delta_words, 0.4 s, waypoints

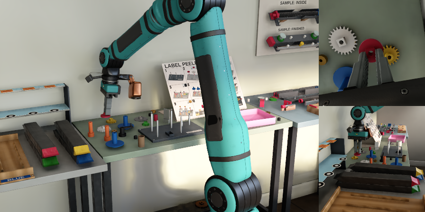R -221 509 1644, -12 99 -4, -35 0 94, 14. Camera 568, 0 28 96, 100 1 0

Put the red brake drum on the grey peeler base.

R right 69 up 37 near 40 ccw 36 close 14
